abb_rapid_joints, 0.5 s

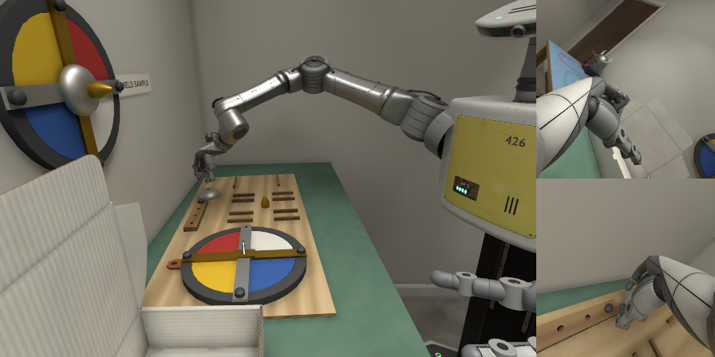R joints 104 81 -121 79 -105 50 -85, 695 -555 102, 23 8 -97, 47 -88 4, 17, tips 16 27 122, 18 74 124, 7 47 80, -11 44 71. L joints 5 29 26 144 -152 59 -81, 538 296 250, 81 -59 2, -58 -81 -9, 104, tips 9 10 133, 25 -112 135, 6 -113 135, -11 -113 131. Torso joints 651. Base. Camera 747 447 452, -26 -90 -34, -96 29 -4
T_ROB_R: MoveAbsJ [103.8,81.1,-120.5,79.3,-104.8,50.4,-85.0], vmax, fine, tool0;
T_ROB_R: g_MoveTo 17.3;
T_ROB_R: Set_thumb [15.8,27.1,122.1];
T_ROB_R: Set_index [17.6,74.3,123.7];
T_ROB_R: Set_middle [7.0,46.8,79.8];
T_ROB_R: Set_ring [-10.6,43.6,71.3];
T_ROB_L: MoveAbsJ [5.0,28.8,26.1,144.2,-151.6,59.2,-80.8], vmax, fine, tool0;
T_ROB_L: g_MoveTo 103.7;
T_ROB_L: Set_thumb [8.8,9.9,133.1];
T_ROB_L: Set_index [24.9,-112.5,134.8];
T_ROB_L: Set_middle [6.5,-112.5,135.3];
T_ROB_L: Set_ring [-11.4,-113.2,131.3];
Set_torso [650.6];
Set_base [0.0,0.0,0.0];

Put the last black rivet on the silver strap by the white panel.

T_ROB_R: MoveAbsJ [97.2,75.4,-120.0,75.5,-106.8,46.7,-79.6], vmax, fine, tool0;
T_ROB_R: g_MoveTo 17.4;
T_ROB_R: Set_thumb [15.6,27.0,122.1];
T_ROB_R: Set_middle [7.1,46.9,79.7];
T_ROB_R: Set_ring [-10.6,43.5,70.8];
T_ROB_L: MoveAbsJ [5.0,28.8,26.1,144.3,-151.6,59.2,-80.8], vmax, fine, tool0;
